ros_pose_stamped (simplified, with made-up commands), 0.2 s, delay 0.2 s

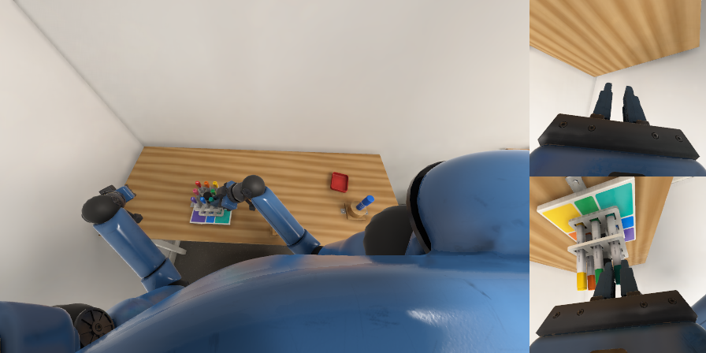R 413 94 142, 26 66 -70, -92 38 1, 15. L 516 419 187, 64 29 -71, -42 91 0, 23. Base. Camera 95 -19 793, 50 -14 -86, -27 -96 0
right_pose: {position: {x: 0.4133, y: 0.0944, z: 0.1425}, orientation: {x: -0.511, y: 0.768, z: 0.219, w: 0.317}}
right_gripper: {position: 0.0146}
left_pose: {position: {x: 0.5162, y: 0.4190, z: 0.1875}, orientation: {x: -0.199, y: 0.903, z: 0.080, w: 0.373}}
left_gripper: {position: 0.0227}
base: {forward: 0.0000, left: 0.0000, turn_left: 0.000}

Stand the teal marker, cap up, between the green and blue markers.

right_pose: {position: {x: 0.4137, y: 0.0953, z: 0.1413}, orientation: {x: -0.511, y: 0.768, z: 0.220, w: 0.318}}
right_gripper: {position: 0.0296}
left_pose: {position: {x: 0.5166, y: 0.4191, z: 0.1872}, orientation: {x: -0.198, y: 0.903, z: 0.080, w: 0.373}}
base: {forward: 0.0001, left: 0.0000, turn_left: 0.000}
